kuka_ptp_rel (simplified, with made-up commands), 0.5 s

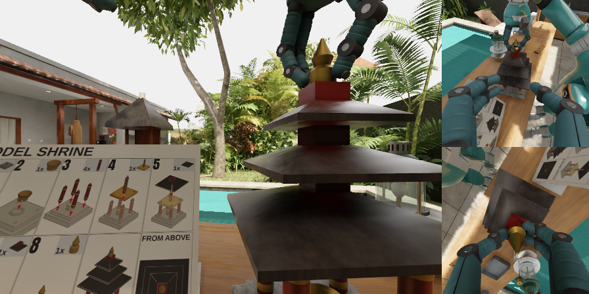R joints 114 74 -68 105 -60 107 -131, 379 -216 1201, -1 -1 -100, 98 22 -1, 22, tips 0 -20 145, 12 20 146, -12 19 146. L joints 84 53 -25 100 -58 79 -112, 401 25 1280, -8 -85 -53, -100 9 0, 50, tips 0 34 145, 12 -33 147, -12 -33 147. Torso joints 482. Base. Head -18 0. Camera 194 -28 1110, 95 -31 0, -31 -95 0

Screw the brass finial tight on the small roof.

R: PTP_REL {A1 1.75, A2 0.31, A3 -2.45, A4 -0.19, A5 0.74, A6 -1.06, A7 24.28}
R: GRIP(4.9)
R: SET_thumb({thumb_x 0.0, thumb_y 7.0, thumb_z -2.8})
R: SET_index({index_x 0.0, index_y -6.1, index_z -2.0})
R: SET_middle({middle_x 0.0, middle_y -5.9, middle_z -2.1})
L: GRIP(50.0)
